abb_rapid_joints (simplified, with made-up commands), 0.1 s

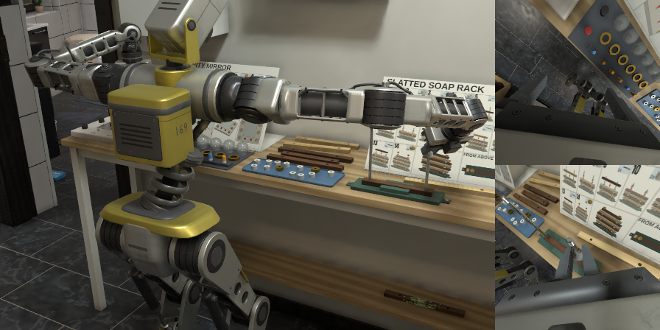R joints 51 96 -67 72 -32 65 -86, 402 -546 143, 53 52 -67, 70 -71 0, 18. L joints 105 88 -86 120 -80 106 -117, 320 380 215, 0 0 -100, 48 -88 0, 110. Torso joints 360. Base. Camera -1070 -848 670, 80 47 -36, 49 -87 -4
T_ROB_R: MoveAbsJ [51.1,96.0,-66.8,71.7,-31.7,65.5,-86.5], v10, fine, tool0;
T_ROB_R: g_MoveTo 18.0;
T_ROB_L: MoveAbsJ [104.7,87.7,-86.2,120.3,-79.7,105.7,-117.3], v10, fine, tool0;
T_ROB_L: g_MoveTo 110.0;
Set_torso [359.9];
Set_base [0.0,0.0,0.0];

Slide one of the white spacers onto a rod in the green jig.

T_ROB_R: MoveAbsJ [48.1,93.3,-71.2,69.3,-26.9,61.7,-93.3], v300, fine, tool0;
T_ROB_R: g_MoveTo 15.3;
Set_base [-0.2,0.0,0.0];
